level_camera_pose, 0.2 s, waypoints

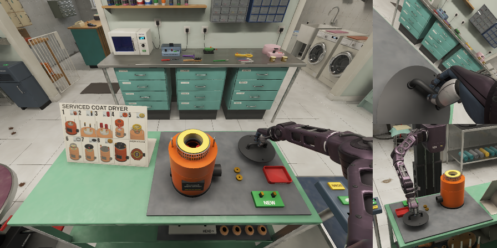R 357 566 494, 0 100 -1, -4 1 100, 9, tips 12 28 105, 20 49 106, 5 50 105, -8 35 47, -18 35 43. Base. Camera 655, 0 66 75, 100 0 0
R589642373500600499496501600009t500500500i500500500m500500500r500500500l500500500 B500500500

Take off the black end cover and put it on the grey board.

R590645374501600500500500600000t502518493i498489496m500492496r500499501
